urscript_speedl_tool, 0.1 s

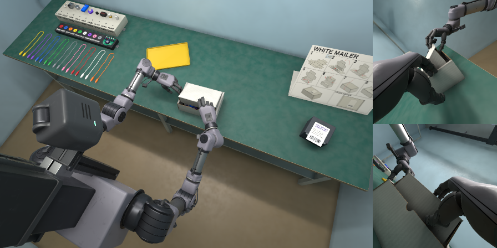R -5 985 518, -4 54 84, -26 -82 51, 48, tips 16 15 125, 23 79 126, 5 77 125, -11 40 65, -27 38 59. L -171 1028 635, 39 91 -16, -83 42 36, 57, tips 15 -11 124, 24 -84 125, 5 -83 125, -11 -40 66, -27 -38 59. Base. Camera 1109, -9 92 38, 99 10 0

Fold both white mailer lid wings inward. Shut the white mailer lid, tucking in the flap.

speedl(in_tool([0.012, 0.006, 0.000, 0.56, 0.36, 0.01]), a=5) # right
rq_move(128) # right
set_thumb([0.000, 0.000, 0.000]) # right
set_index([0.000, 0.000, 0.000]) # right
set_middle([0.000, 0.000, 0.000]) # right
set_ring([0.000, 0.000, 0.000]) # right
set_little([0.000, 0.000, 0.000]) # right
speedl(in_tool([0.030, -0.040, -0.034, 0.01, -0.05, -0.15]), a=5) # left
rq_move(131) # left
set_thumb([0.000, 0.000, 0.000]) # left
set_index([0.000, 0.000, 0.000]) # left
set_middle([0.000, 0.000, 0.000]) # left
set_ring([0.000, 0.000, 0.000]) # left
set_little([0.000, 0.000, 0.000]) # left
set_base([0.000, 0.000, 0.00])
